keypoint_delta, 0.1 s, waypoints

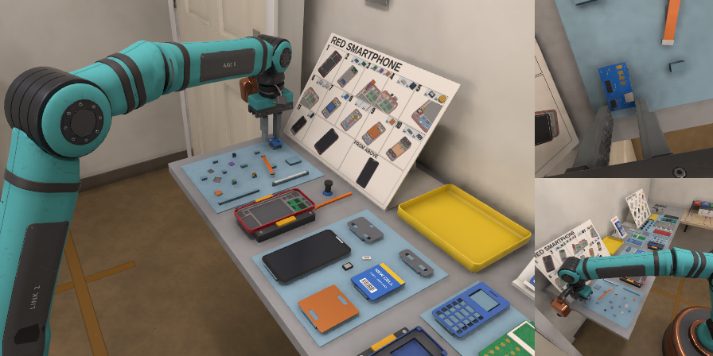R 7 568 1032, 0 100 0, -86 0 -50, 25. Camera 594, 0 57 82, 100 0 0

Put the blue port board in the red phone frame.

R497482485497500499505500503
